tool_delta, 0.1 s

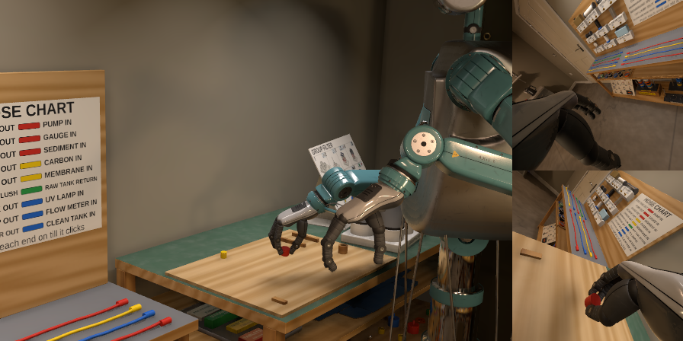R 96 565 1672, -14 98 11, -99 -13 -11, 14, tips 14 32 124, 25 60 125, 6 61 125. L 182 381 1085, 0 100 0, 94 0 34, 77, tips 15 -1 124, 24 -93 126, 7 -93 126. Base. Camera 658, 1 21 98, 100 -3 0

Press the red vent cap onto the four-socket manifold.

R445508487494492519486t505525490i497486495m499489495 L500500500500500500499t500500500i500499500m500500500
